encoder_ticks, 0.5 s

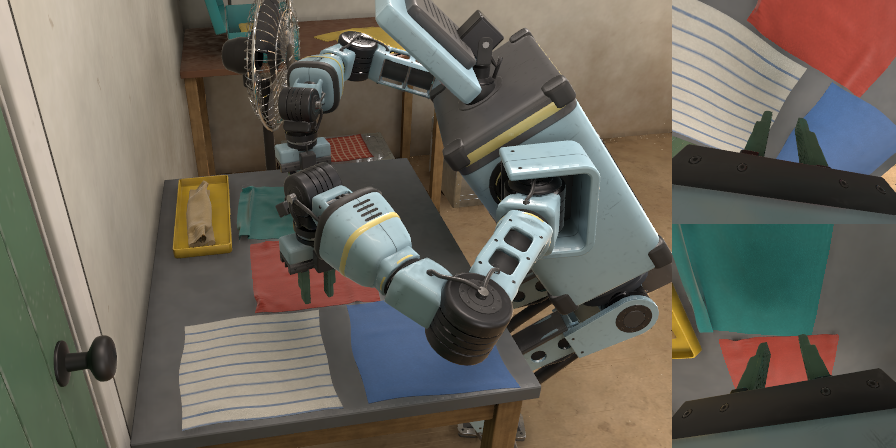R joints 142 15 -97 91 -73 85 -37, 512 -11 855, -3 5 -100, -93 -37 1, 39. L joints 120 68 -67 115 96 -104 -14, 464 343 862, 1 -4 -100, -89 -46 1, 32. Torso joints 251. Base. Camera 382 1228 1554, 4 -85 -53, -100 -4 -2
3664,2219,944,3085,1220,3011,1622,39,3410,2819,1288,3360,3145,862,1883,32,251,0,0,2048

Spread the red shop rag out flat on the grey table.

3642,2143,916,3024,1202,2988,1687,31,3385,2696,1254,3380,3095,881,1923,29,254,0,0,2048
